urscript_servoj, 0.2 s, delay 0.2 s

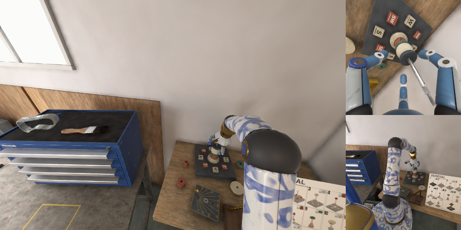R joints -7 26 -8 94 9 41 -12, 621 17 200, 33 4 -94, 94 12 33, 75, tips 0 -46 147, 40 23 147, -39 23 147. Torso joints 574. Base. Camera 27 171 771, 82 19 -53, 23 -97 0
servoj([-0.1259, 0.4623, -0.1446, 1.6446, 0.1512, 0.7106, -0.2163])
rq_move(120)
set_thumb([0.000, -0.046, 0.147])
set_index([0.040, 0.023, 0.147])
set_middle([-0.039, 0.023, 0.147])
set_torso([0.574])
set_base([0.000, 0.000, 0.0000])

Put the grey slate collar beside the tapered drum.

servoj([-0.1212, 0.4859, -0.1398, 1.6402, 0.1563, 0.6902, -0.2222])
rq_move(119)
set_base([0.000, 0.000, 0.0004])
